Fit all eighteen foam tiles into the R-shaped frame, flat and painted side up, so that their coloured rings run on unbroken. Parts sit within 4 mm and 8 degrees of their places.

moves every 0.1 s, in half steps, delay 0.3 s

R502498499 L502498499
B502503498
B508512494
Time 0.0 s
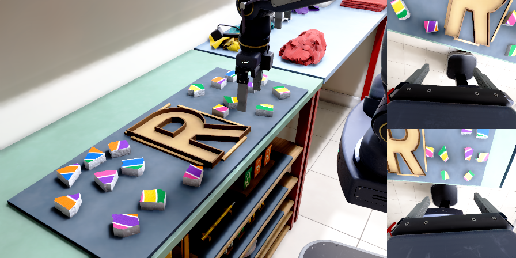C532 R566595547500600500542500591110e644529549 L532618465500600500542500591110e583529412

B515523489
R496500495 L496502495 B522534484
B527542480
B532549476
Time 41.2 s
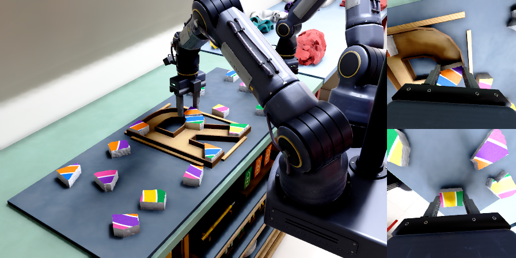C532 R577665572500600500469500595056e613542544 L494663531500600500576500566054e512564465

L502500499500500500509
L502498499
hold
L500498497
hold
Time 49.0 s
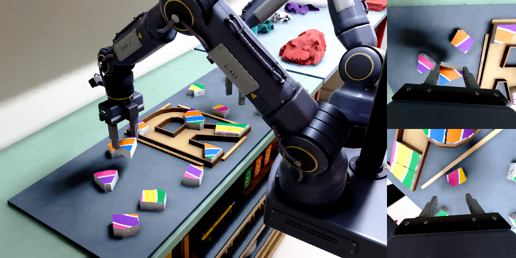C532 R532656539500600499456501590070e591544542 L452651469499600500564501577055e500547424

R537510600502448499500 L614510532502492499500
R533518585500456500500 L599518527502494499500
R526522565501466502500 L576520519500496500500
R516520541503478500500 L549518511500496500500
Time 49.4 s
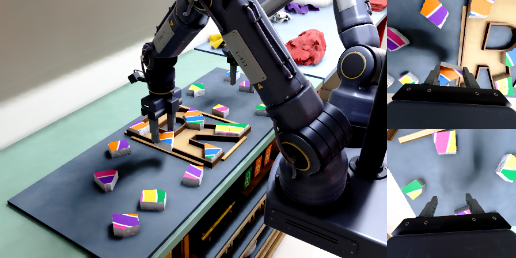C532 R542656565500600500423500563070e600547549 L481652477499600500560501580055e510540427

R507512518502490499500 L521514503
R504506505500496500500 L507508499
R502500499
hold
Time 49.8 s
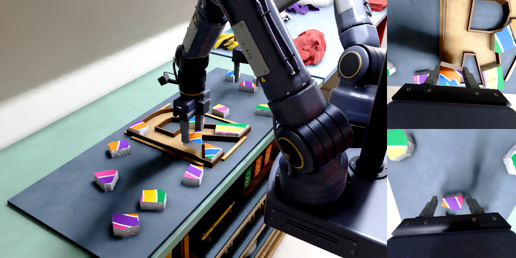C532 R547661580500600500409500541070e604553555 L498656482499600500556501583055e515538433

hold
hold
hold
R499498496 L499500496
R498498494
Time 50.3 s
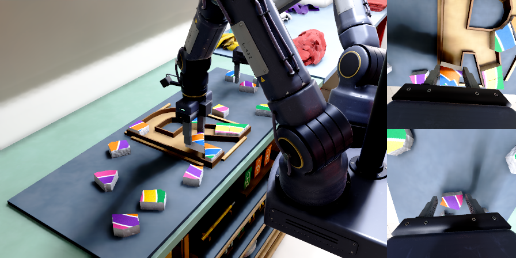C532 R548662581500600499408500539070e604554556 L498657482500600500556500583055e515539434

L499500496
hold
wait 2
R500500497 L500502497
R500502497 L500506497
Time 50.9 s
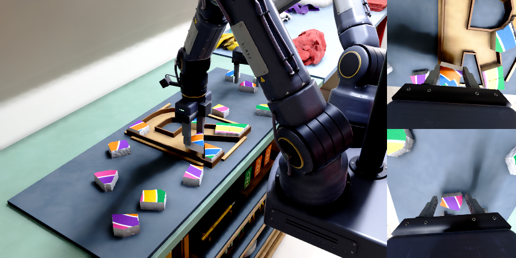C532 R547662580500600499408500539070e603554555 L498657482500600500556500583055e515539434

R500506497 L502510499
R502508499 L502510499
R502508499 L503508497
R502508499 L502508496
R500508497 L500510497
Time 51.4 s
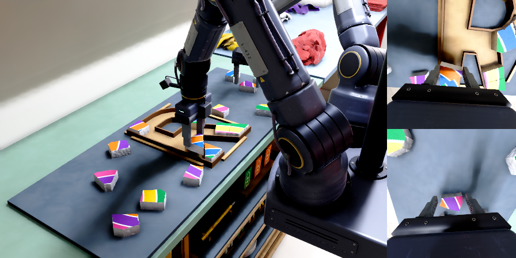C532 R547663580500600499408500539070e603554556 L498658482500600500556500583055e515539435

R500506497 L502510499
R500502497503498500481 L502508499
R500496497500500500500 L500498497
R500494497500500500500 L500498497
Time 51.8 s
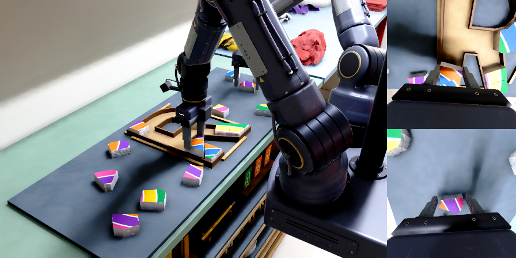C532 R547665580500600499408500539070e602555557 L498661482500600500556500583055e514540436

R502496499
R502498499
L502498499
hold
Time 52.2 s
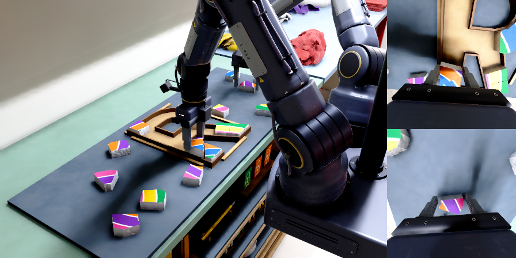C532 R547665580500600500408500539064e602555557 L498661482500600500556500583055e514540436

R500498497500500500496 L500496500
L500492500502500499500
L502490499
L504494499
L507500499
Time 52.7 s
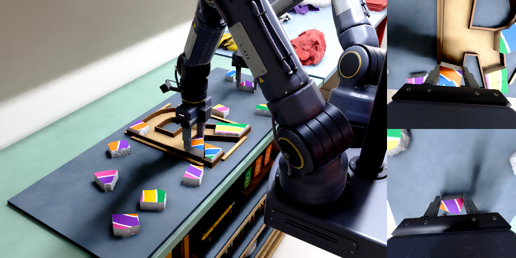C532 R547665580500600500408500539055e602555556 L498661482500600500556500583055e514540436

L504504499
L500506497
L499508498
L499510498
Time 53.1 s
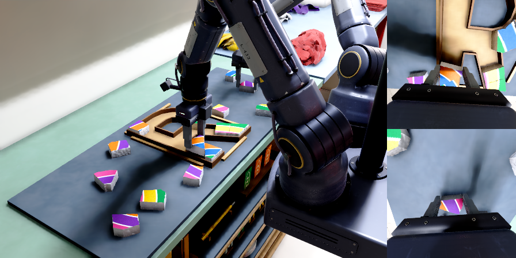C532 R547665580500600500408500539055e602555556 L499660482500600500556499583055e514540435

L497510497
L500508497
L502508496
L503510497
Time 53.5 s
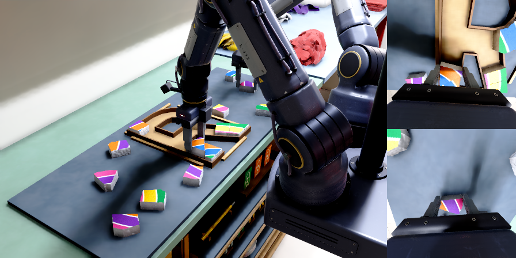C532 R547665580500600500408500539055e602555556 L499662483500600500556500583055e514541437

L503508497
hold
L500500497500500500510
L500498497500500500509
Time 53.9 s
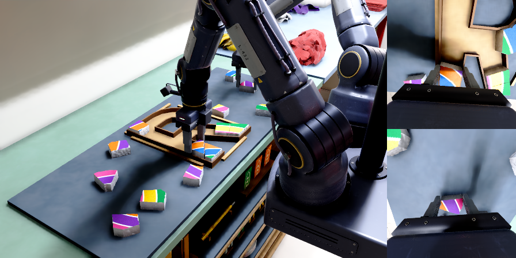C532 R547665580500600500408500539055e602555557 L499664482500600500556500583055e513542438

hold
hold
hold
hold
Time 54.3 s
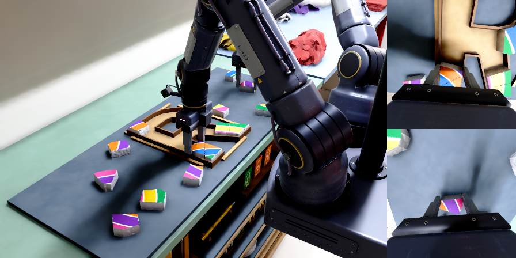C532 R547665580500600500408500539055e602555556 L499664482500600500556500583060e513542438

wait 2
R500476497 L502476499
R500454497 L499456498500500500503
R496442493502502499500 L496458493500502500500
R487444488502508499500 L492472481500506500500
R464458473500520500500 L477486457500512500500
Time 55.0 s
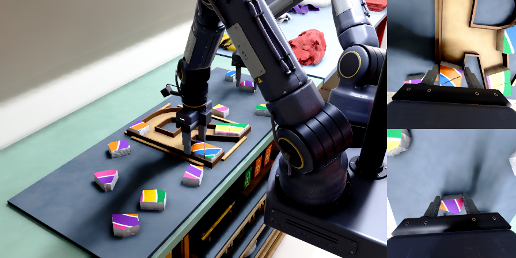C532 R547663580500600500408500539055e603555556 L499663482500600500556500583064e514541437

R441476455500532500500 L463496432500520500500
R422490443500542500500 L453500411500526500500
R416496438500546500500 L450500401500528500500
R413498435501548502500 L447500398500528500500
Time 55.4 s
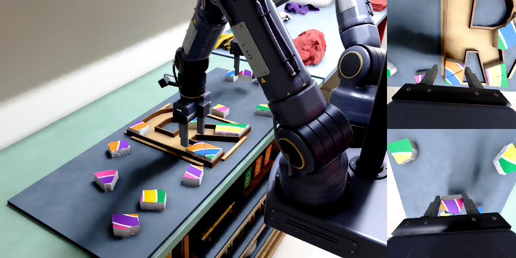C532 R544653577500600500411500546055e603549551 L496656478500600500560500580067e514538430

R412498433501548502500 L446500396500530500500
R412498433498550501500 L446500396500530500500
R416500438498548501500 L449500399500530500500
R413500437501548502500 L447498398498530501500
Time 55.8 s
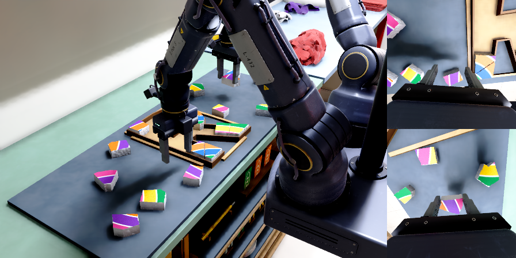C532 R526651565500600500431500572055e590550549 L485656458500600500575499566067e511537415

R414500436501548502500 L447500401498530501500
R413504435500550500500 L446504399500530500500
R417508439500548500500 L450510404500528500500
R429516447500540503500 L457518418500524503500
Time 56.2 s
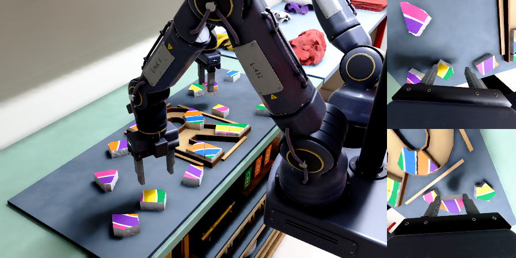C532 R506652551500600500461500592055e574553543 L474656436501600501588499548067e510537401

R444520458500532503500 L467522433500520503500
R467520476500520500500 L481518459498514501500
R485514489500510500500 L492512481
R497506497 L499506496
